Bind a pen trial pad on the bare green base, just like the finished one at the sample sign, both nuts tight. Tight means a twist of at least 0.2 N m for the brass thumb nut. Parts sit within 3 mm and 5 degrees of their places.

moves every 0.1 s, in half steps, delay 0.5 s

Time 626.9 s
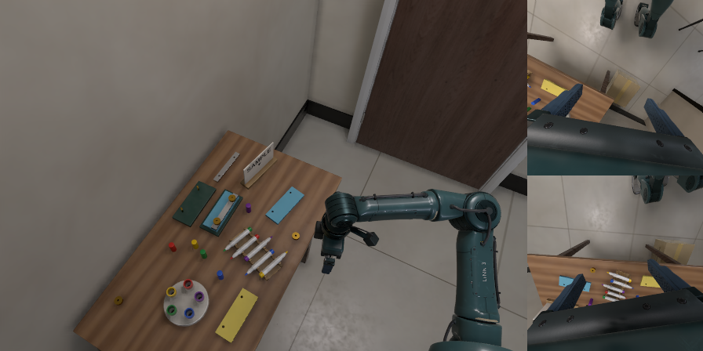C556 R538731344500600501478500402110e613685345 L505724247500600499478499402110e512679173

hold
B501499499
B503497497
B507493494
B511490491
B514486489
B516483486
B519480483
B523477480
B526475478
B528472476
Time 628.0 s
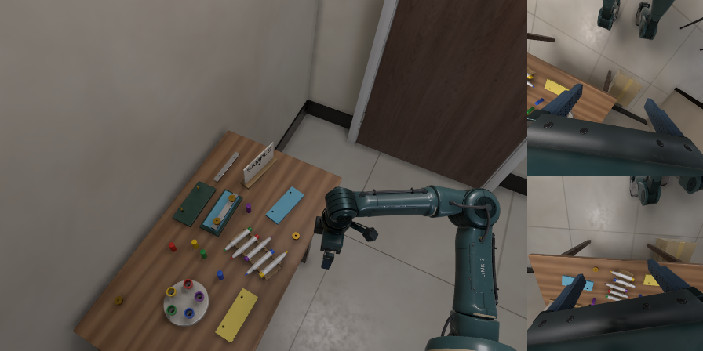C556 R537731351500600501476500403110e613685350 L502724255500600499476499403110e508679181

B529470474
B531467472
B534465471
B536464469
B536463468
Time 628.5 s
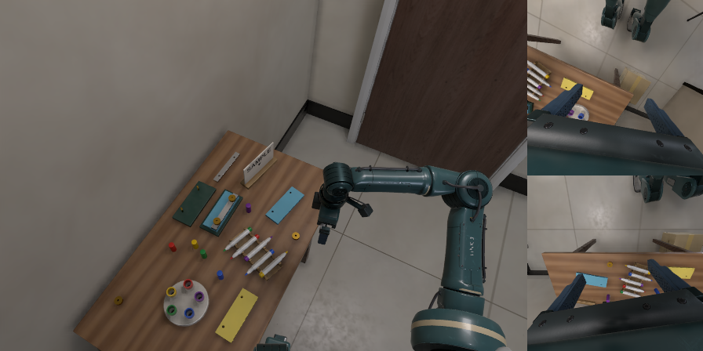C556 R538731369500600501469500405110e614685364 L497724275500600499469499405110e496679204

B537461467
B538460467
B539460466
B538460466
B538460466
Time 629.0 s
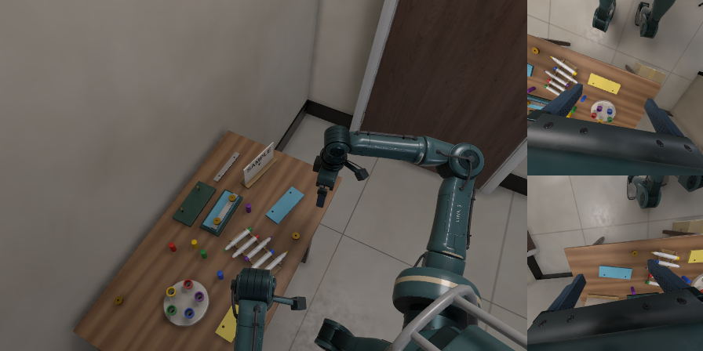C556 R543731401500600501458500409110e617685385 L491724313500600499458499409110e482679239

B538461467
B538462467
B537462468
B535463469
B533465471
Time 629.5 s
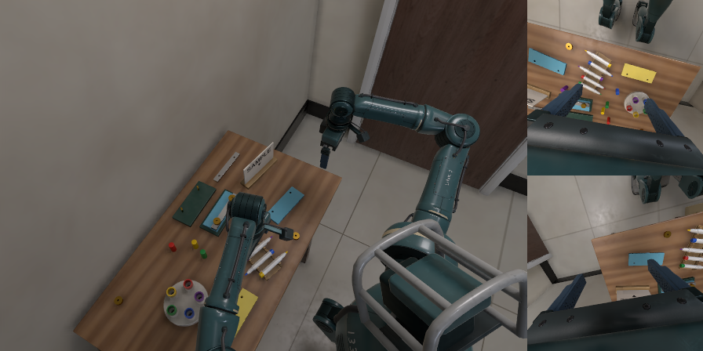C556 R552731430500600501447500415110e624685409 L489724350500600499447499415110e471679282

B531468472
B530470474
B528472476
B525474478
B523477480
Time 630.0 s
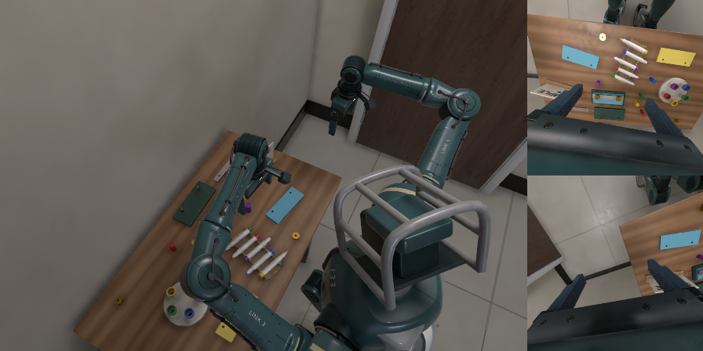C556 R564731460500600501437500422110e633685430 L492724388500600499437499422110e466679322

B520480483
B517483486
B514486488
B510490491
B507493494
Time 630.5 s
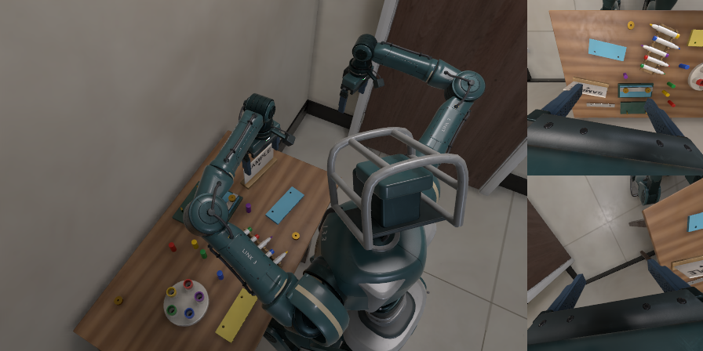C556 R576731482500600501430500428110e641685444 L498724416500600499430499428110e465679352

B504496497
hold
hold
hold
hold
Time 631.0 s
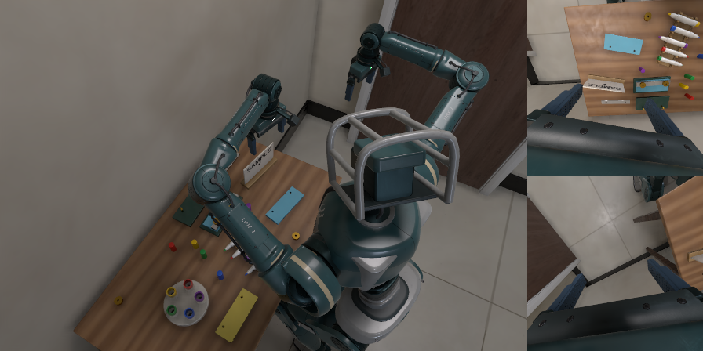C556 R583731492500600501427500432110e645685451 L501724431500600499427499432110e466679366

hold
L505520491500510500460
L513546480500526500460
L519570468500552500462
L524586461500578500500
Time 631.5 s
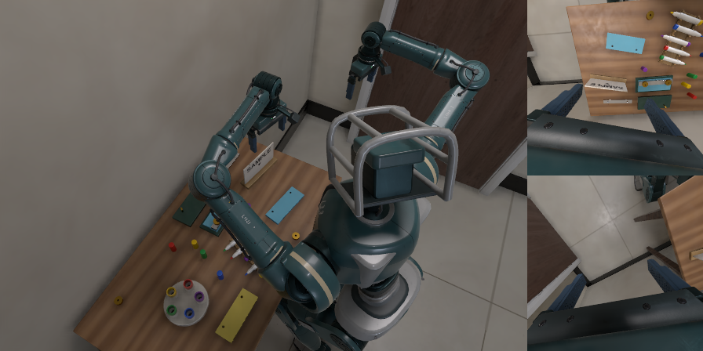C556 R583731493500600501427500432110e645685451 L501724431500600499427499432110e466679366

L527596457500590500500e470550498
L529600456500592500500e474550498
L529600456500592500500e479554503
L527600457500592500500e483554504
L524600461500588500500
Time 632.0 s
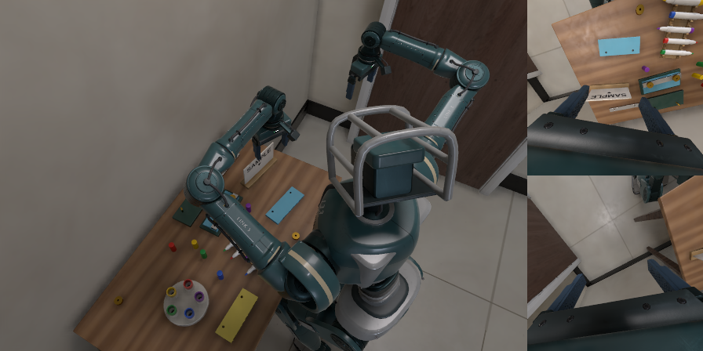C556 R583731493500600501427500432110e645685451 L505738425499600499407499464079e460686365

L521598467500580500500
L515582478500550500500
L508562489500520500500
L503532494
L500510498
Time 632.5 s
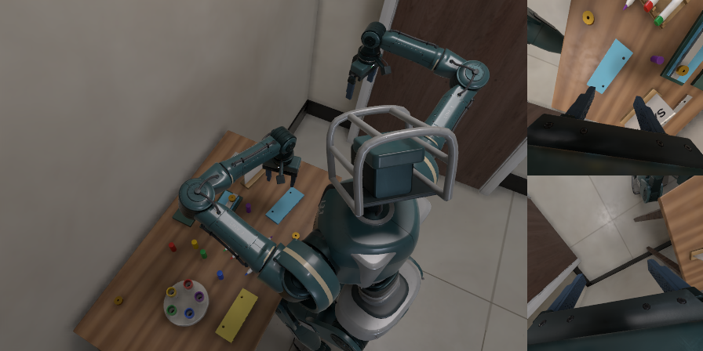C556 R583731493500600501427500432110e645685451 L513768412500600500416500555068e455701366

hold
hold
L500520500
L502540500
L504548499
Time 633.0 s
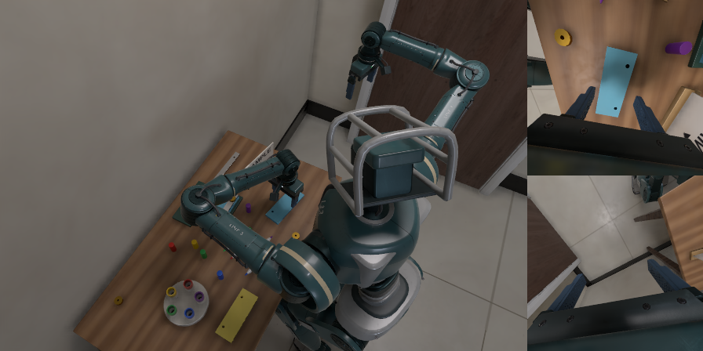C556 R583731493500600501427500432110e645685451 L515779410500600500426500567068e454709368

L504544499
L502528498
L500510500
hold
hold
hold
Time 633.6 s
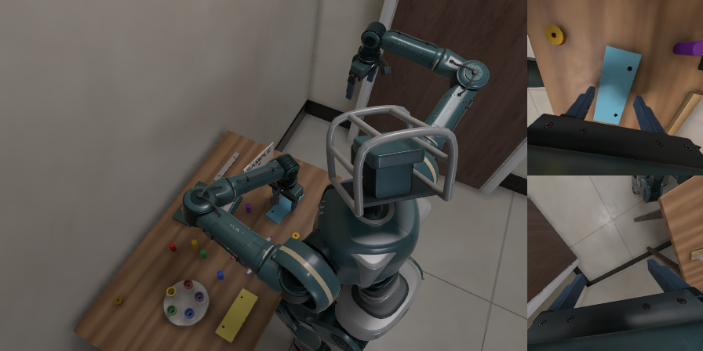C556 R583731493500600501427500432110e645685451 L516788410500600500426500567068e455715369

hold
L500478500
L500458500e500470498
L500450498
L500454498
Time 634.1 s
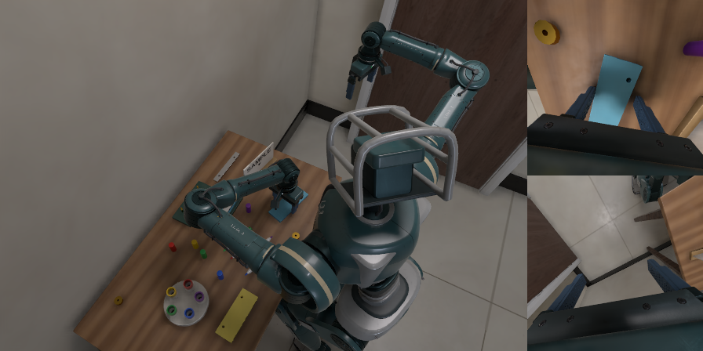C556 R583731493500600501427500432110e645685451 L516790409500600500426500567068e455716369

L500472500
hold
hold
hold
L497476493
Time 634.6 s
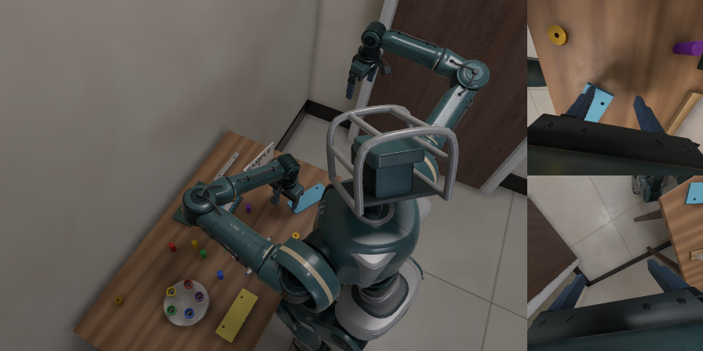C556 R583731493500600501427500432110e645685451 L516781409500600500426500567068e455709368

L494452487500502500500
L489450476500516500500
L487462468500528500500
L489480476500520500500
hold
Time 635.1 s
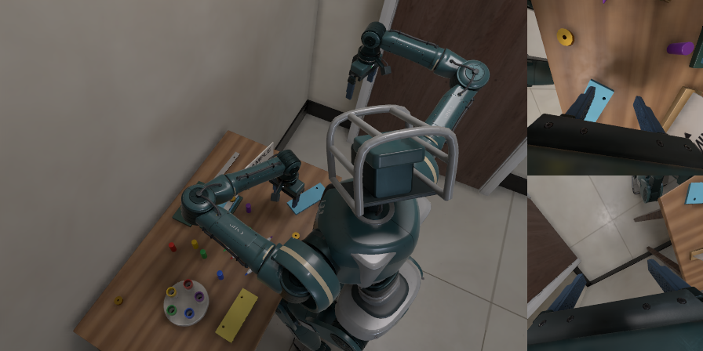C556 R583731493500600501427500432110e645685451 L515777409500600500426500567068e454708367

L500500500
hold
B500500499
B498495492
B494487479
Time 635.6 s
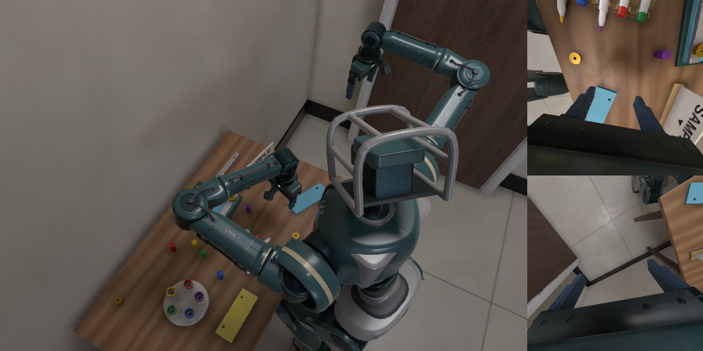C556 R583731493500600501427500432110e645685451 L513769403500600500436500577068e451704362

B490479467
B488475460
B488475460
B490479467
B494487480
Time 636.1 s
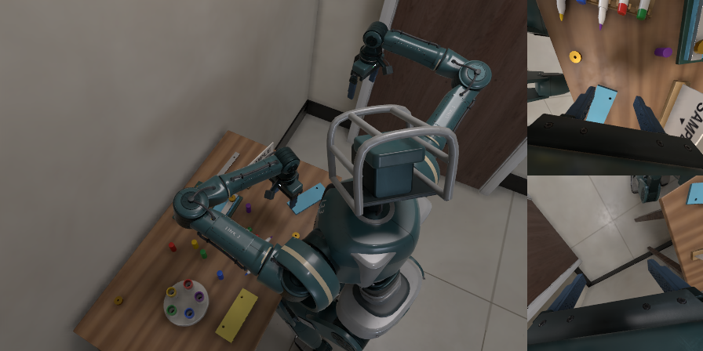C556 R589731493500600501425501434110e651685450 L517769406500600500438500578068e454704366

hold
hold
hold
hold
hold
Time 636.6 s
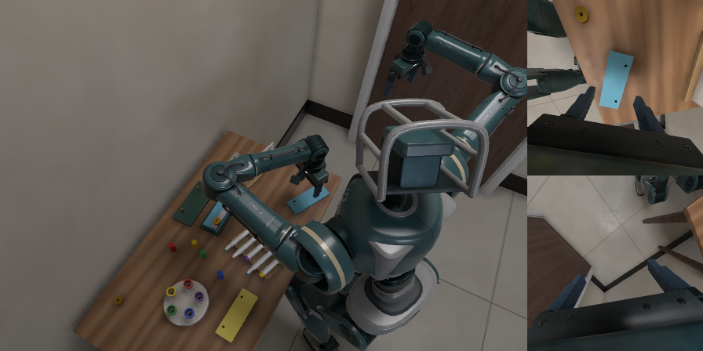C556 R621731492500600501417500444110e675685441 L538769415499600500449500586068e469704384

hold
L500520500
L500540502500498500500
L500548502
L502544500
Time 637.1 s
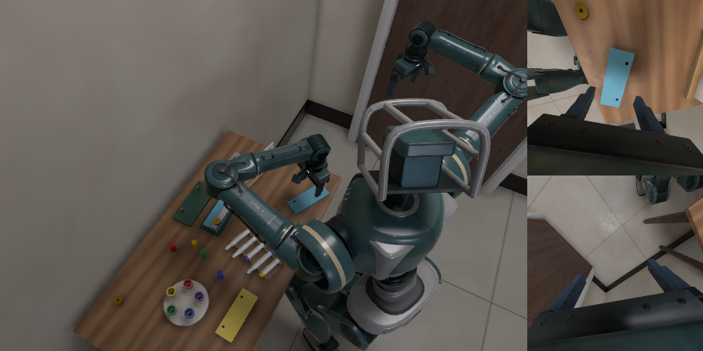C556 R620731492500600501417500444110e675685442 L537769415500600500448500586068e469704383

L502526500
L500508500
hold
hold
L500520500
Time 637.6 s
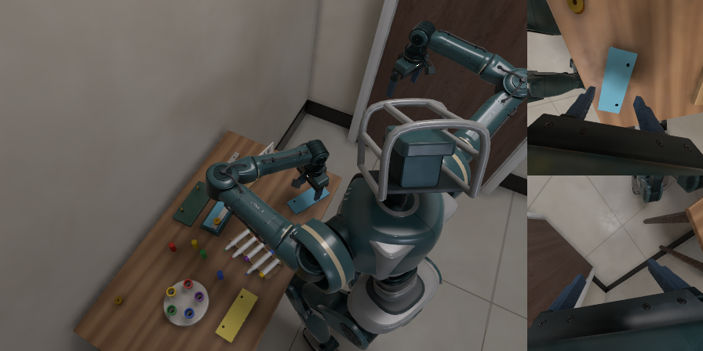C556 R620731492500600501417500444110e675685441 L537779415500600500448500585068e469709385

L500542502
L500550502
L498546500
L500528500
hold
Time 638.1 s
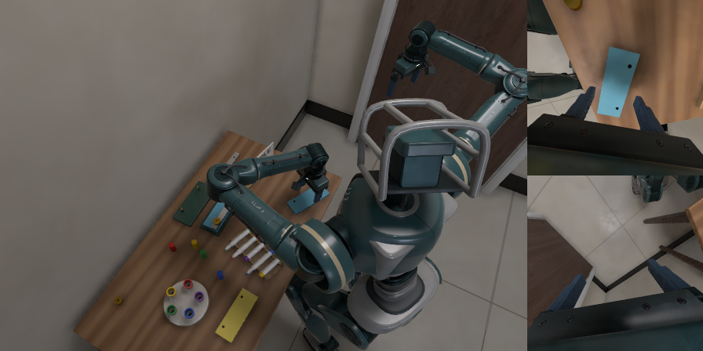C556 R620731492500600501417500444110e675685441 L537781415500600500448500585068e469711385

L500500500
hold
hold
hold
L500500500500500500477
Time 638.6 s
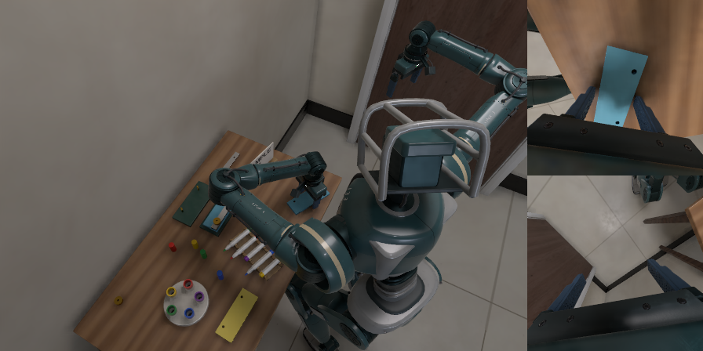C556 R620731492500600501417500444110e675685441 L537790415500600500448500585068e470716386

hold
hold
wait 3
L500486500
L500462500e498470498
L500430500
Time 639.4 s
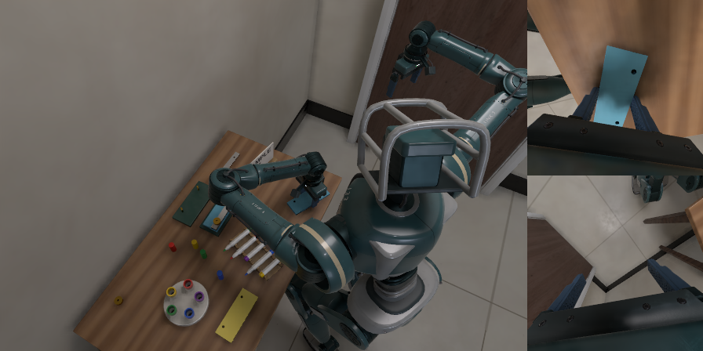C556 R620731492500600501417500444110e675685441 L537790415500600500448500585055e470716386

L500398500498498500500
L488386498498494500500
L464390497500488500500
L432418496500484500500
L398456493500484500500
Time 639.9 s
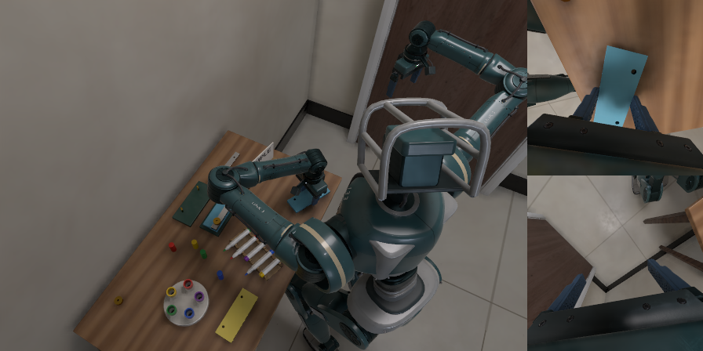C556 R620731492500600501417500444110e675685442 L537782415500600501448500585055e469711385

L378484492500484500500e444502403
L372496491500484500500e452508402
L372498493500484502500e461514409
L372500493500482502500e470516417
L372502493500482502500e479516426
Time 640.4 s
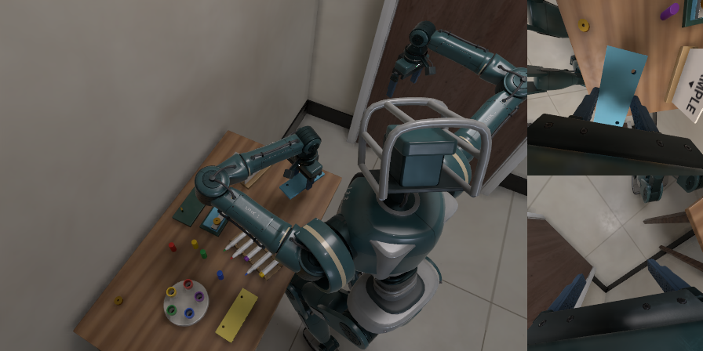C556 R620731492500600501417500444110e675685442 L523758415500600500438500579055e461700371

L372500491500484500500e486512433
L372500493500484500500e490510444
L370500493500484502500e494510459
L372504491500484502500e497508469
L376510492500482502500
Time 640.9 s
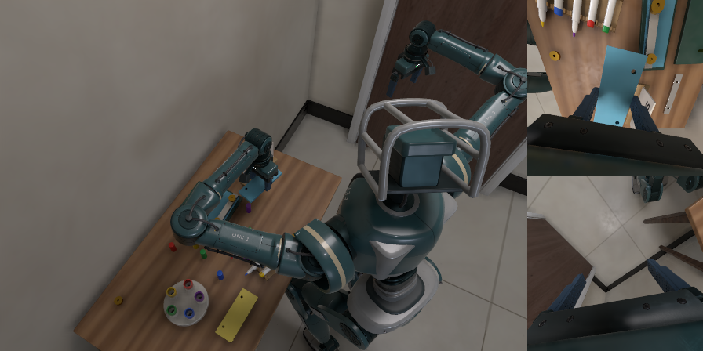C556 R620731492500600501417500444110e675685441 L488757413500600500427500568055e450704347

L394536494500484502500
L424574497500486502500
L458588500500490502500
L484576502
L500550502
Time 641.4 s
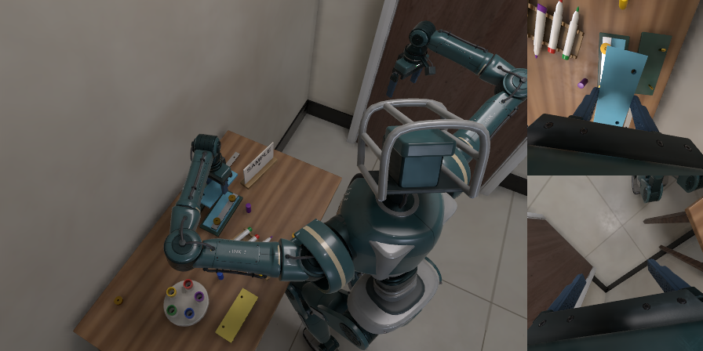C556 R620731492500600501417500444110e675685441 L453758410501600500417501556055e449707335

L502522500
hold
hold
hold
L500500502
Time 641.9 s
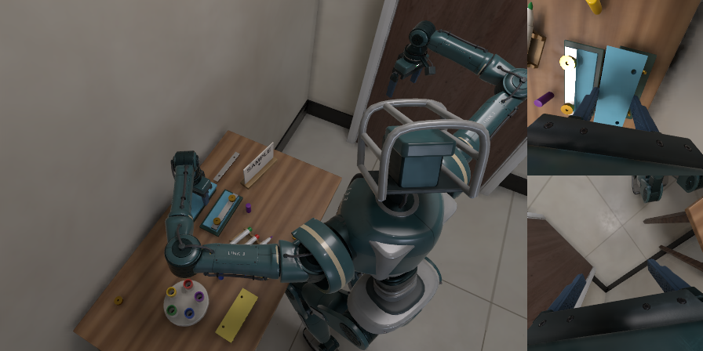C556 R620731492500600501417500444110e675685441 L442777410500600499413500550055e448714335

L495500505
L491502507
L491502507
L493502507502500500500
L491502507
L491502507
L491502507
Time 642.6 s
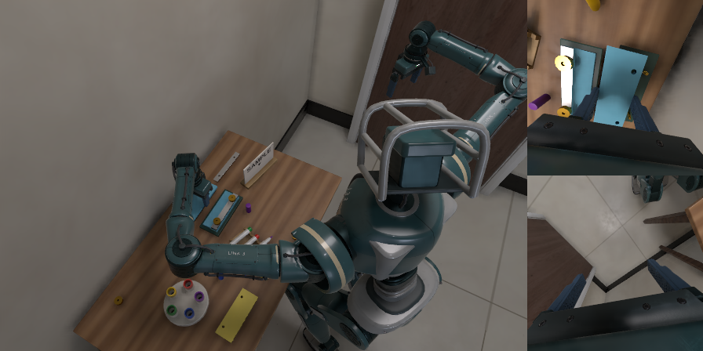C556 R620731492500600501417500444110e675685441 L441777411500600500413500550055e448714336

L491502505
L491502505e501494508
L491502507
L491500509
L493504505
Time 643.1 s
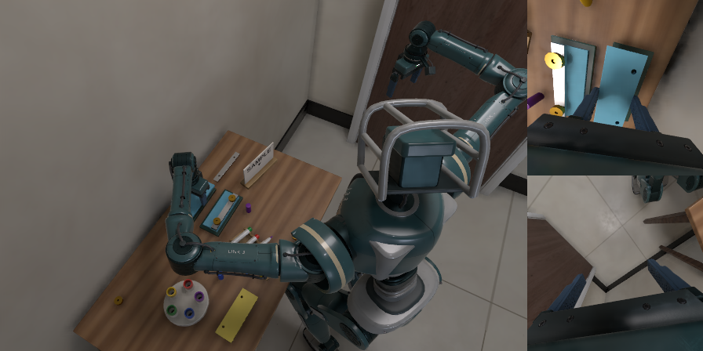C556 R620731492500600501417500444110e675685441 L439778412500600500413500550055e448715338

L496508501
L498510500
L500510500
L500510500
L500510500
